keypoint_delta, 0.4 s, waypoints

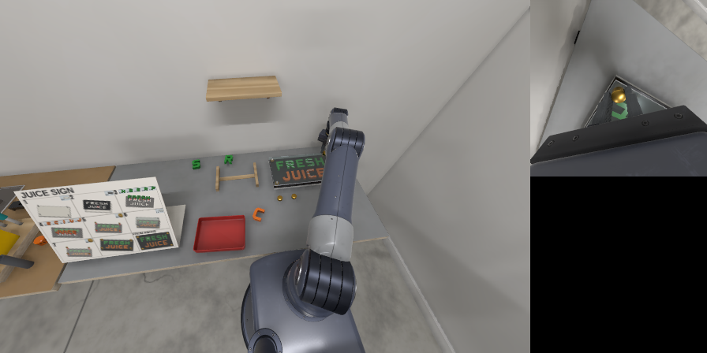R 333 689 707, 1 100 0, 82 -1 -57, 25. Base. Head -8 52. Camera 749, 0 79 61, 100 0 0

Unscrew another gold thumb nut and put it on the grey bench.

R500492500508500495492500506 E500500
